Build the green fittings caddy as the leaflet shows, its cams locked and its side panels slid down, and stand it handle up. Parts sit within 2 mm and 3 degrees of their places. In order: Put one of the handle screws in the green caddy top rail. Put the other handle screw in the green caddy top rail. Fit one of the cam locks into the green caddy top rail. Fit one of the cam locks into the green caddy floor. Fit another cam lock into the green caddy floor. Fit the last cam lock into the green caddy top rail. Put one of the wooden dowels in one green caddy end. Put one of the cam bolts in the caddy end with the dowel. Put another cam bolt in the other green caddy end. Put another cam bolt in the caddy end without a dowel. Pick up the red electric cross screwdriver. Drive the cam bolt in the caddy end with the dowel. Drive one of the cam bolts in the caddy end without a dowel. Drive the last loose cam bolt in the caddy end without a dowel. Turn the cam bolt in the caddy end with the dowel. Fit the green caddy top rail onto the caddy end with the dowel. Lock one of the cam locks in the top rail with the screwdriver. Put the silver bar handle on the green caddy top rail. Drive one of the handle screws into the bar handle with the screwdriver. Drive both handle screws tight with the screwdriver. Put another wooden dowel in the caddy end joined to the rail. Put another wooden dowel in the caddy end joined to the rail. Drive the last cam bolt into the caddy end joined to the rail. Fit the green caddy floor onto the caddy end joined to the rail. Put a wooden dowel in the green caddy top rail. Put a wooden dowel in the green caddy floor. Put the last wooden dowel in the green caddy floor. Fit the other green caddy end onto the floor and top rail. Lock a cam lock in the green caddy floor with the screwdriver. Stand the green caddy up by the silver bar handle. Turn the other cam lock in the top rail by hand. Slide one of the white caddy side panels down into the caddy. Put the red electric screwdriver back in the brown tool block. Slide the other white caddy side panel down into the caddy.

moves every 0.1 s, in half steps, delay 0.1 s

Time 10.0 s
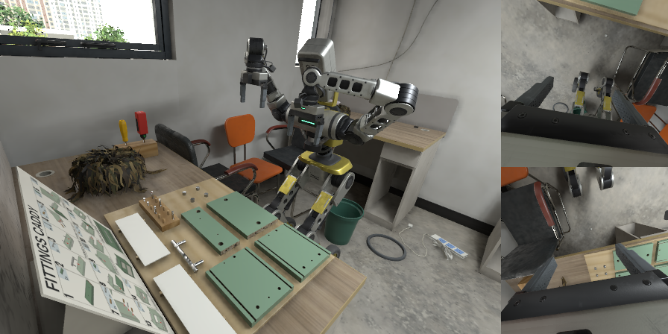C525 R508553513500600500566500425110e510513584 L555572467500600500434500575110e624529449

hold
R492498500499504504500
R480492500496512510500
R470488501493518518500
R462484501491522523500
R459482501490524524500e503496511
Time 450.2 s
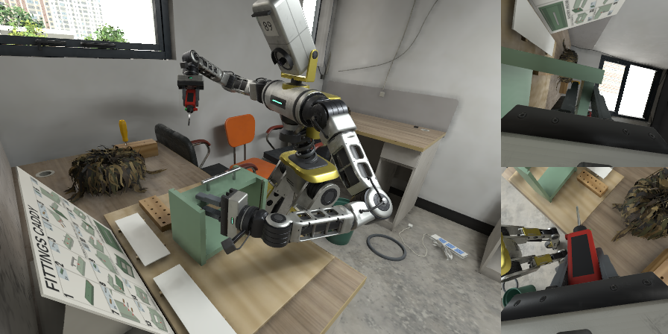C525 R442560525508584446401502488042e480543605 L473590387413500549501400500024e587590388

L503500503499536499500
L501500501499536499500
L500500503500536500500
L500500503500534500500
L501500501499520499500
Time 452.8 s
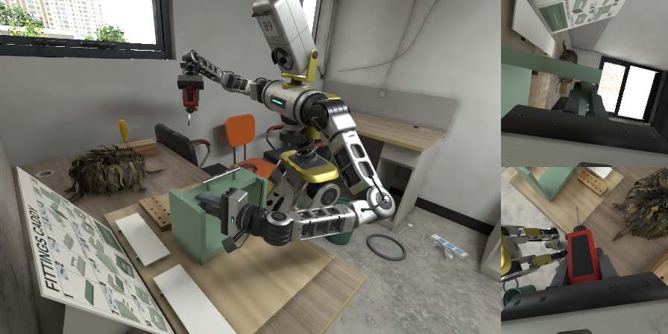C525 R442560525508584446401502488042e480543605 L473590386410500543500400500016e590589389

L500504500500464500500
L500504500500464500500
L500504500499464501500
L500504500500466500500
L501504501500476500500
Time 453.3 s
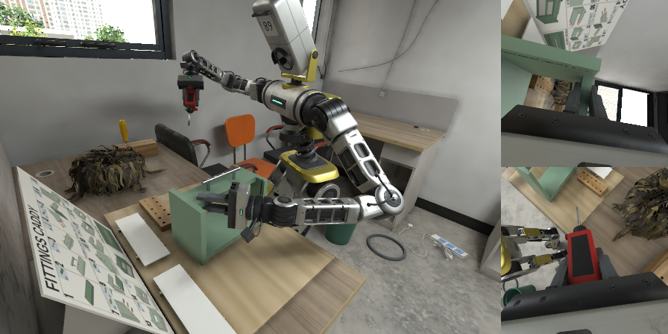C525 R442560525508584446401502488042e480543605 L473590386401500512500400500016e599589393

L500504503499488501510
L500504503499494501508
hold
hold
L500500500500502500500
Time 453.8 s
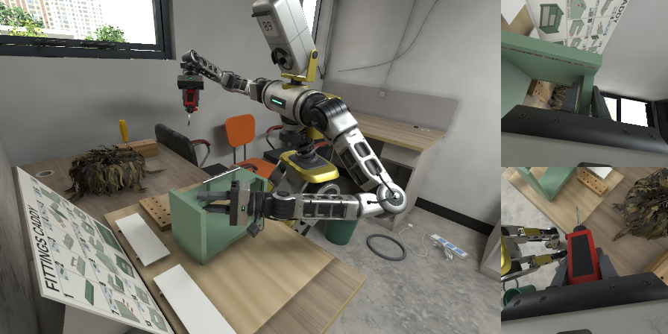C525 R442560525508584446401502488042e480543605 L473590386400500501500400501024e600588393

L500500500500516500500
L500500500500528500500e487510501
L500500503500534500500
L500498503500536500500
L500500503500536500500
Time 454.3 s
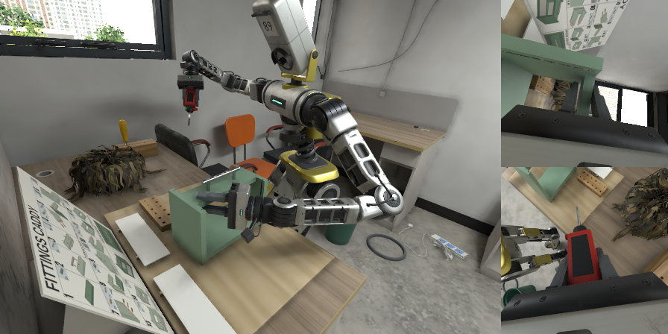C525 R442560525508584446401502488042e480543605 L473590386402500518500400501024e598590393

L501500501500536500500
L501500501500536500500
L500500503500536500500
L500500503500536500500
L503500503499536499500
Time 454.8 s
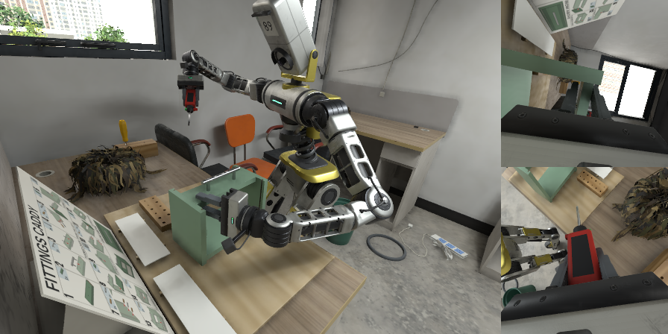C525 R442560525508584446401502488042e480543605 L473590387413499550501400500024e587590388

L503500503499536499500
L501500501500536500500
L501500501500536500500
L501500501500534500500
L501500501500520500500
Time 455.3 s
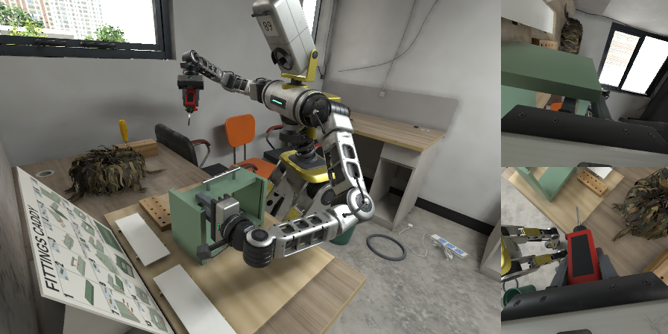C525 R442560525508584446401502488042e480543605 L474590387434500576501400500024e571588383

hold
hold
hold
hold
L500500500499500499476
hold
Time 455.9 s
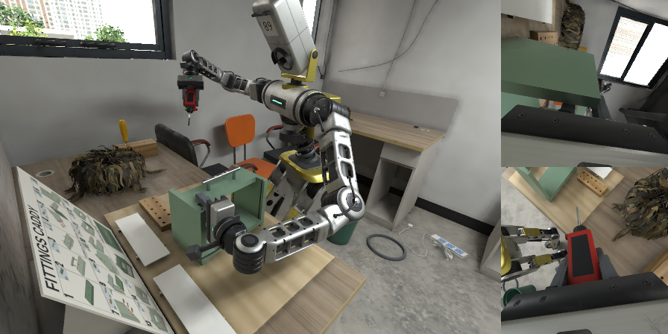C525 R442560525508584446401502488042e480543605 L474590387441500581501400500024e566587382

hold
L500504500500498500500
L500504500500494500500
L499504501500482500500
L499504499500470500500e559504506
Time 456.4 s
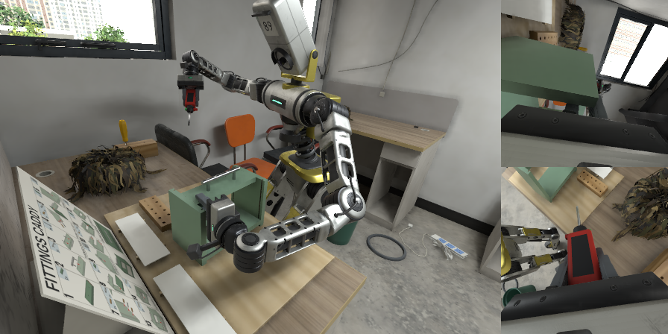C525 R442560525508584446401502488042e480543605 L474590387441500580500400500016e567587382

L499504499500464500500
L499504499500464500500
L500504500500464500500
L500504500500464500500
L500504500500464500500
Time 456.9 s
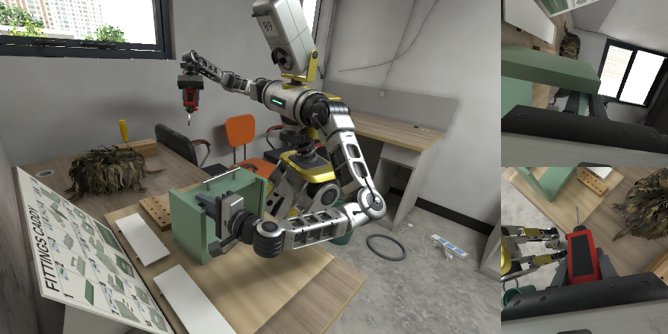C525 R442560525508584446401502488042e480543605 L473590387420500560500400500016e583588385

L500504500499464501500
L500504500499464501500e545504523
L500504500500464500500
L501504501500464500500
L500504503500464500500
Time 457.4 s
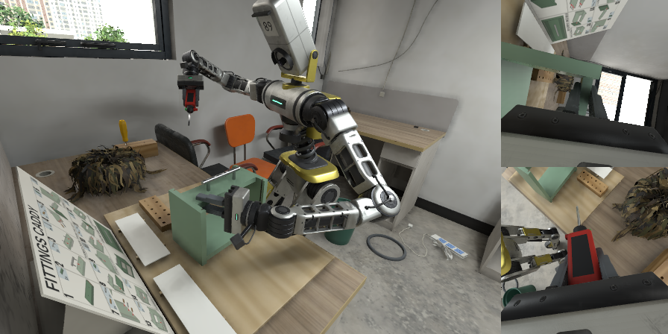C525 R442560525508584446401502488042e480543605 L473590386405500531500400500016e594589390

L500504503500464500500
L500504503499466501500
L500504503499478501500
L501504504500488500510
L500504506500494500508
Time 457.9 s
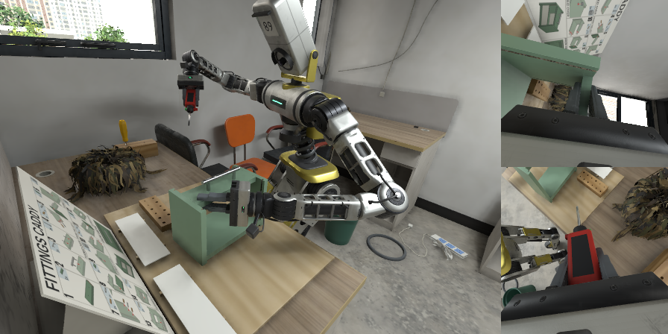C525 R442560525508584446401502488042e480543605 L473590385400500503500400500016e600587392

hold
hold
L500500500499502501500
L500500500499516501500
L500500500500528500500
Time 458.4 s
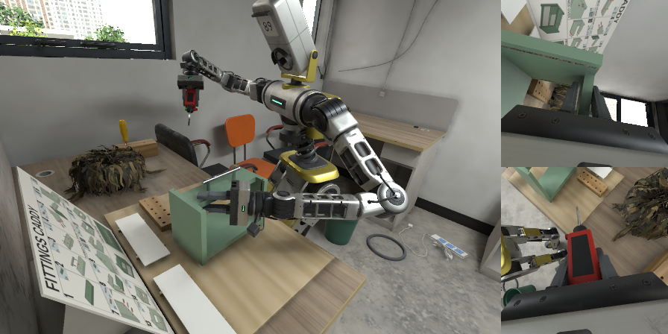C525 R442560525508584446401502488042e480543605 L473590386400500501500400500024e600588393

L500500500500534500500
L500500503500536500500e473502487
L500500503500536500500
L501498501500536500500
L501500501500536500500
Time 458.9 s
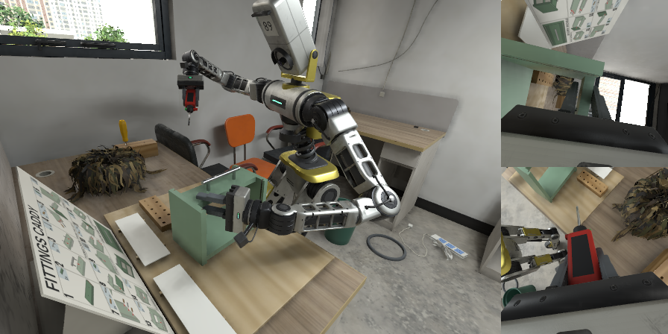C525 R442560525508584446401502488042e480543605 L473590386405500531500400501024e594590391

L500500503500536500500
L501500504500536500500
L503500503499536499500
L501500501499536499500
L501500501500536500500
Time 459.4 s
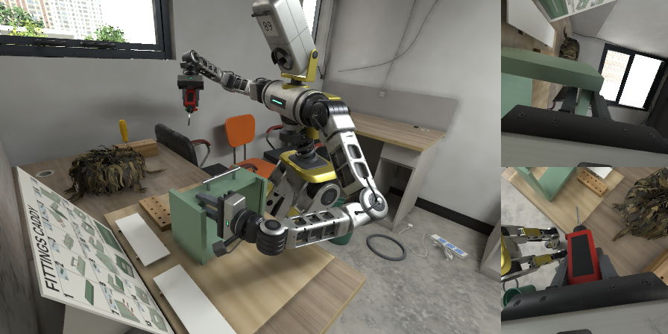C525 R442560525508584446401502488042e480543605 L474590387421500561501400500024e582589385

L501500501500536500500
L501500501500534500500
L500500503500520500500
hold
hold
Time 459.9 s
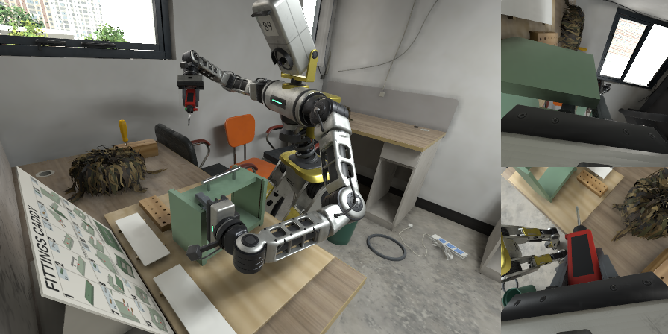C525 R442560525508584446401502488042e480543605 L474590387441500581501400500024e566587382

hold
L501500499
L501500499500500500476
hold
hold
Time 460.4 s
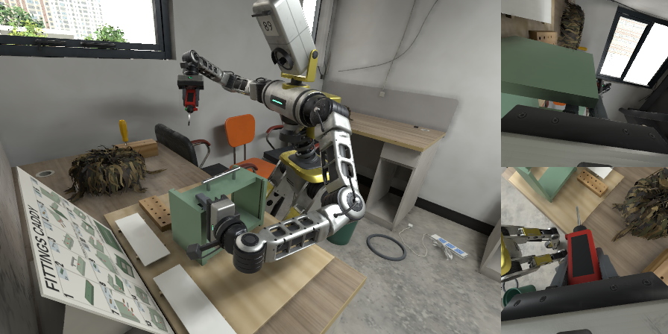C525 R442560525508584446401502488042e480543605 L474590387441500581501400500016e567587382

L500504500499498499500
L500504500499494499500
L500504500500484500500
L499504499500470500500e559504506
L499504499500464500500
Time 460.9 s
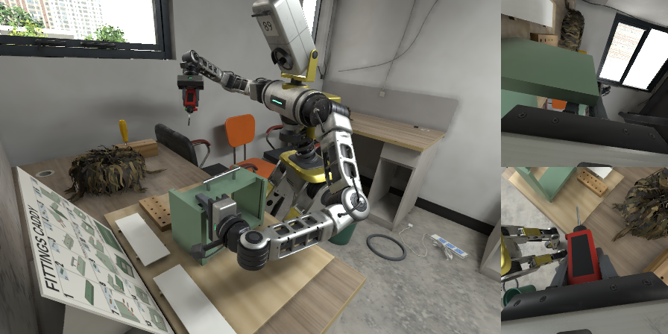C525 R442560525508584446401502488042e480543605 L474590387436500576500400500016e569587382

L499504499500462500500
L500504500500462500500e559516526
L500504500500464500500
L500504500500464500500e548520534
L500504500500464500500
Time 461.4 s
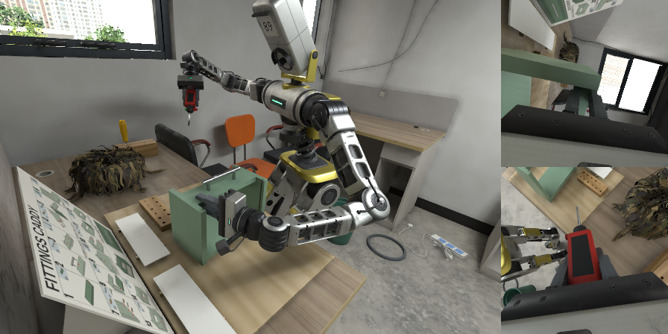C525 R442560525508584446401502488042e480543605 L473590386414500552500400500016e585590387

L500504500500464500500
L500504500499464501500
L500504500499464501500
L499504501500464500500
L499504501500464500500
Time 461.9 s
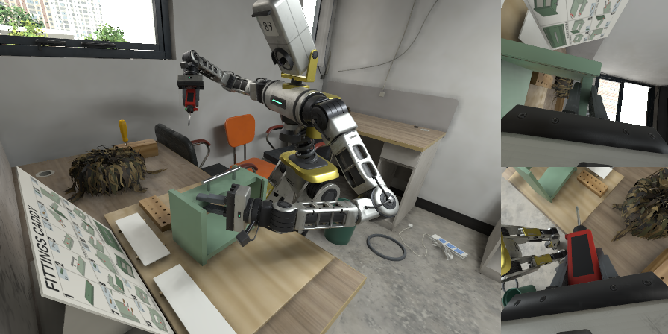C525 R442560525508584446401502488042e480543605 L473590386402500522500400500016e595592393

L500504503499466501500
L500504503499476501500
L501504504500488500510
L501504504500496500508
hold
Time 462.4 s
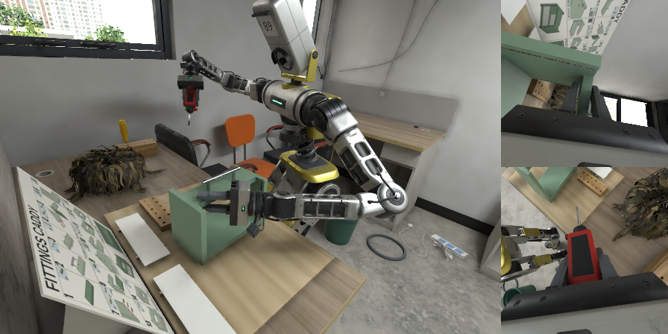C525 R442560525508584446401502488042e480543605 L473590386400501502499400500026e600588392

L500498500499498501500
hold
hold
hold
L527500499
L552500499
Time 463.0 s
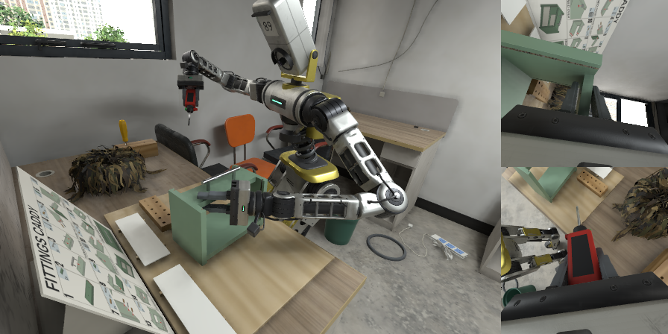C525 R442560525508584446401502488042e480543605 L473590386400500500500400500024e600588393

L566502499500502500500e553512560
L564508496500506500500e545516563
L543522489500518500500e514528548
L520534483500530500500e479532518
L507540479501536501500e460526491
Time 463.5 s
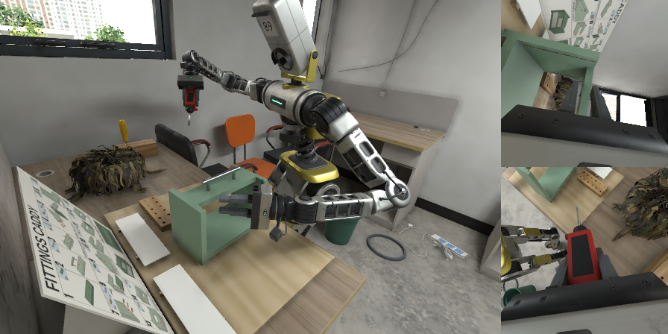C525 R442560525508584446401502488042e480543605 L488592385400500507500400500024e610592406

L504542479501538501500
L503542480500538500500
L503540480499536499500
L506530483500530500500
L506522489500520500500
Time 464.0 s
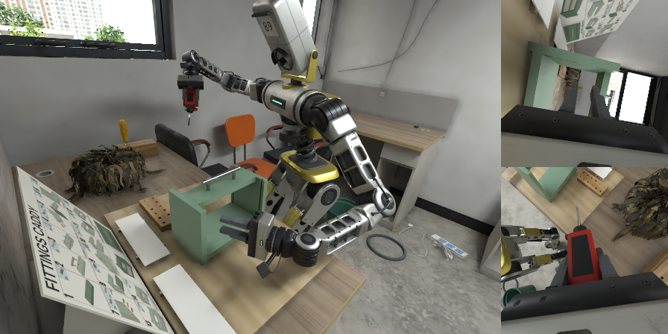C525 R442560525508584446401502488042e480543605 L489603379408500540500400500024e598596400

L503512494499510499500
hold
hold
L499500501500500500500
hold
L500500500
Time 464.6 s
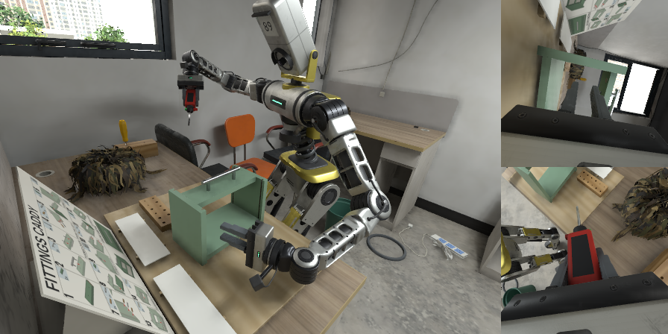C525 R442560525508584446401502488042e480543605 L490606378413500549500400500024e593596396

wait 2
L491490503500510500500
L483478505500518500500
L480472505500522500500
L479470507500522500500
L480470505500522500500
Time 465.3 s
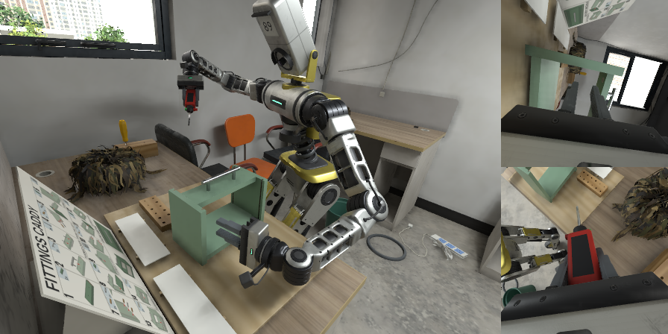C525 R442560525508584446401502488042e480543605 L487603379418500558500400500024e588594392

L480470505500522500500
L480470505500522500500
L479470507500524500500
L479470507500524500500
L480472508500522500500
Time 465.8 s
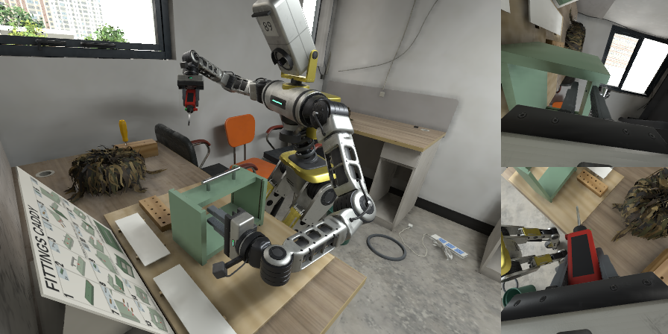C525 R442560525508584446401502488042e480543605 L481594380433500574500400500024e574591385

L480480517500514500500
L477490525500506500500
L477498528
L480500525
L490500515e499500499
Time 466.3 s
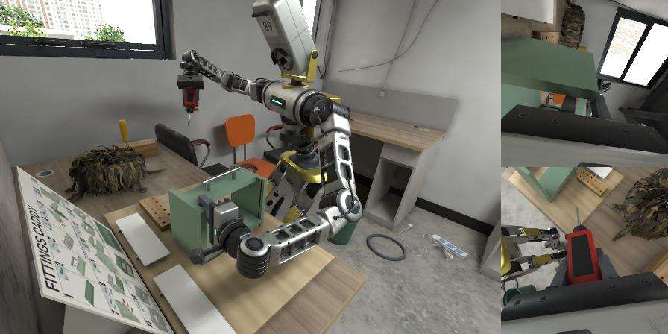C525 R442560525508584446401502488042e480543605 L475590385442500581500400500024e565590384

L497500506500500500476
hold
L501502499499498499500
hold
L500502500500494500500
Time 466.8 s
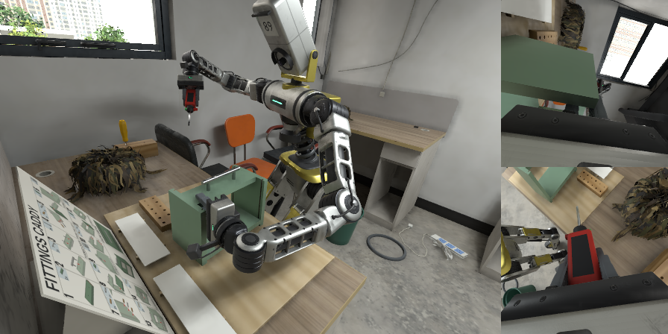C525 R442560525508584446401502488042e480543605 L474590387441500581500400500016e566590384

L499502499500482500500
L499504499500470500500
L500502497500464500500
L500502497500464500500
L500502497500464500500
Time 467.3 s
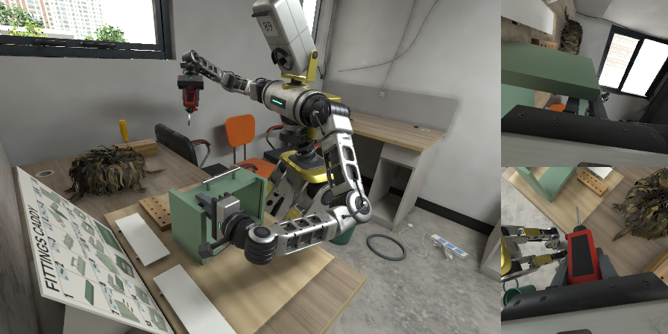C525 R442560525508584446401502488042e480543605 L474590387428500569500400500016e575592386

L499502496500462500500
L500502497500462500500
L500504497500464500500e549506525
L499502499500464500500
L499504499500464500500
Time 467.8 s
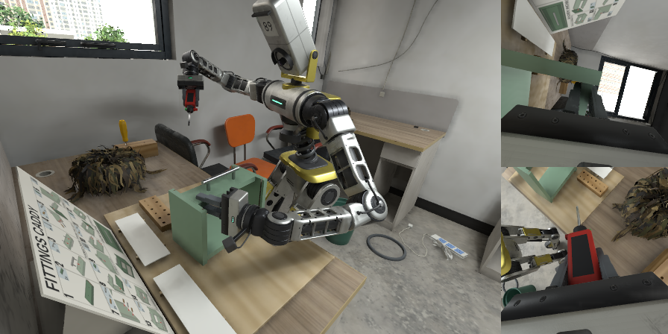C525 R442560525508584446401502488042e480544605 L473590386410500543500400500016e589594392

L500502497499464501500
L500504497500464500500
L499502499500464500500
L500502500500466500500
L501502501500476500500
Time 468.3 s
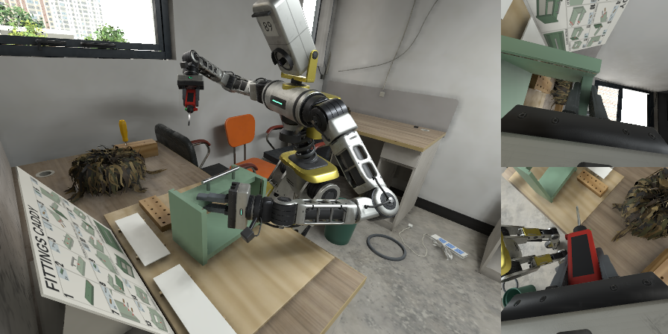C525 R442560525508584446401502488042e480544605 L473590386401500512500400500016e598593396

L501502501499488501510
L500502503499496501508
L500500500500500500500
L500500500500514500500
L500502500500528500500
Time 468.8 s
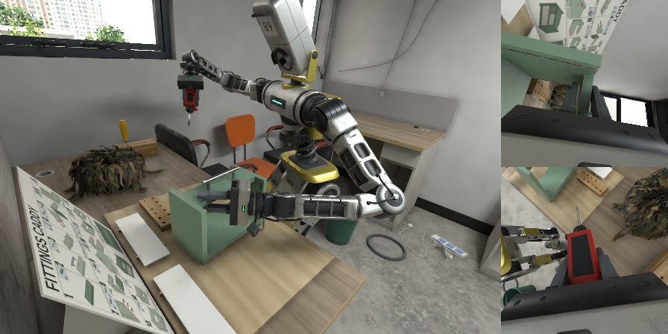C525 R442560525508584446401502488042e480544605 L473590386400500502500400500024e600589394

L499502501500534500500e473528512
L500500503500536500500
L501498501500536500500
L501498501500536500500
L500500503500536500500
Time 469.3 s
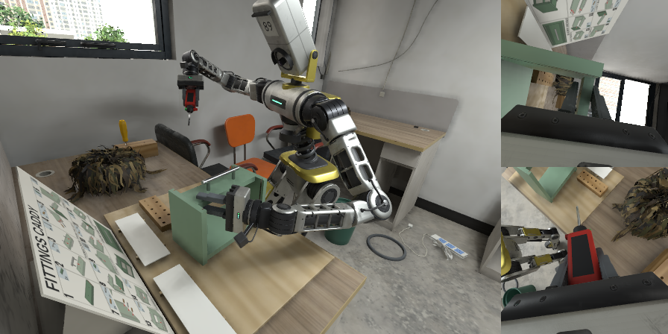C525 R442560525508584446401502488042e480543605 L473590386405500531500400500024e593595396

L500502503500536500500
L500500503500536500500
L503500503500536500500
L503500503499536499500
L501500501499536499500
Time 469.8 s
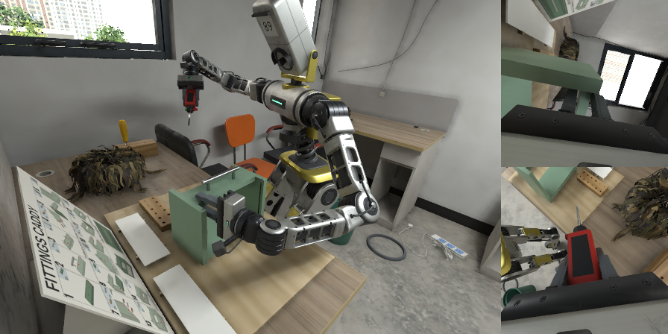C525 R442560525508584446401502488042e480543605 L474590387421499561501400500024e580594389

L501500501500534500500
L501500501500532500500
L501500501500522500500
hold
hold
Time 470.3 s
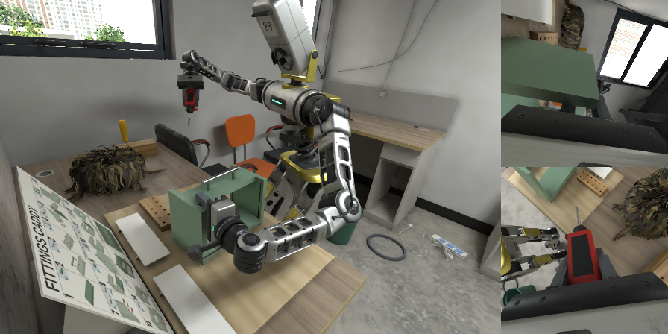C525 R442560525508584446401502488042e480543605 L474590387441500581501400500024e565590384

hold
hold
L500500500500500500476
L500500500500498500500
hold
L500502500499498499500
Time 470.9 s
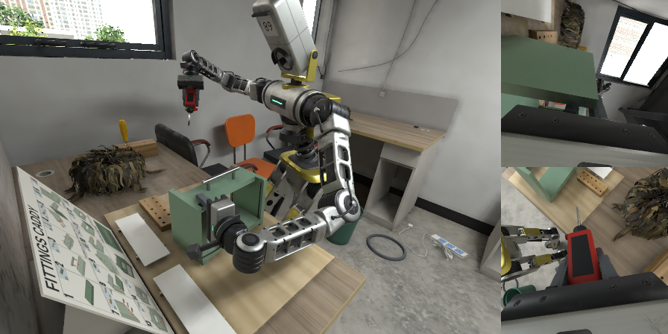C525 R442560525508584446401502488042e480543605 L474590387441500581501400500016e565590384

L499502501500494500500
L497504500500482500500
L499504499500470500500e556508509
L499502499500464500500
L499502499500464500500
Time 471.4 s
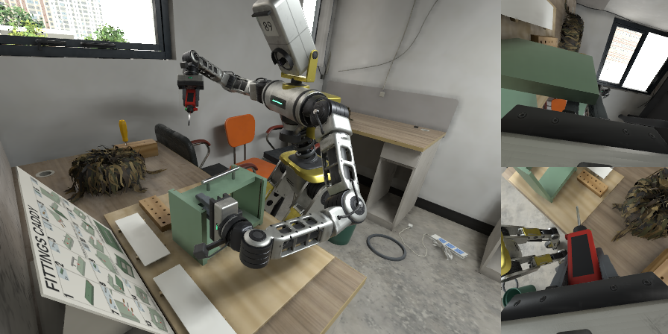C525 R442560525508584446401502488042e480543605 L474590387433500574500400500016e572591385

L499504499500464500500
L499504499500464500500
L499504499500462500500
L499504499500462500500
L499502499500462500500
